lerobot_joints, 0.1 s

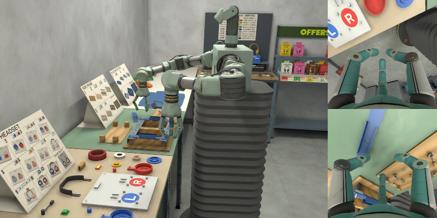R joints 70 52 -84 75 -126 92 -15, 533 -406 57, -1 1 -100, -98 -18 1, 63, tips 0 -40 147, 34 20 146, -34 20 147. L joints 106 87 -111 131 -125 103 -78, 315 410 188, 0 0 -100, 0 -100 0, 21, tips 0 19 146, 16 -9 147, -16 -9 147. Torso joints 432. Base. Camera 276 1729 702, 5 -96 -29, -100 -6 1
{"right_j1.pos": 70.0, "right_j2.pos": 52.3, "right_j3.pos": -84.5, "right_j4.pos": 74.9, "right_j5.pos": -125.8, "right_j6.pos": 92.2, "right_j7.pos": -15.0, "right_grip.pos": 44, "right_thumb_x.pos": 0.0, "right_thumb_y.pos": -39.9, "right_thumb_z.pos": 146.5, "right_index_x.pos": 34.0, "right_index_y.pos": 19.7, "right_index_z.pos": 146.4, "right_middle_x.pos": -34.2, "right_middle_y.pos": 20.1, "right_middle_z.pos": 146.7, "left_j1.pos": 105.6, "left_j2.pos": 86.6, "left_j3.pos": -110.7, "left_j4.pos": 130.5, "left_j5.pos": -125.0, "left_j6.pos": 103.3, "left_j7.pos": -78.4, "left_grip.pos": 15, "left_thumb_x.pos": 0.0, "left_thumb_y.pos": 19.0, "left_thumb_z.pos": 146.5, "left_index_x.pos": 15.9, "left_index_y.pos": -9.1, "left_index_z.pos": 146.5, "left_middle_x.pos": -16.0, "left_middle_y.pos": -9.0, "left_middle_z.pos": 146.6, "t1.pos": 432.3, "forward.pos": 0.0, "left.pos": 0.0, "turn_left.pos": 0.0}

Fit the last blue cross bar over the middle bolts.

{"right_j1.pos": 70.6, "right_j2.pos": 44.5, "right_j3.pos": -84.8, "right_j4.pos": 58.9, "right_j5.pos": -124.2, "right_j6.pos": 90.1, "right_j7.pos": -23.8, "right_grip.pos": 45, "right_thumb_x.pos": 0.0, "right_thumb_y.pos": -40.0, "right_thumb_z.pos": 146.5, "right_index_x.pos": 33.9, "right_index_y.pos": 19.8, "right_index_z.pos": 146.4, "right_middle_x.pos": -34.4, "right_middle_y.pos": 20.3, "right_middle_z.pos": 146.7, "left_j1.pos": 105.7, "left_j2.pos": 86.8, "left_j3.pos": -110.7, "left_j4.pos": 130.7, "left_j5.pos": -125.1, "left_j6.pos": 103.3, "left_j7.pos": -78.4, "left_grip.pos": 15, "left_thumb_x.pos": 0.0, "left_thumb_y.pos": 19.4, "left_thumb_z.pos": 147.2, "left_index_x.pos": 16.3, "left_index_y.pos": -9.2, "left_index_z.pos": 146.7, "left_middle_x.pos": -16.3, "left_middle_y.pos": -9.1, "left_middle_z.pos": 146.7, "t1.pos": 432.3, "forward.pos": 0.1, "left.pos": 0.0, "turn_left.pos": 0.0}
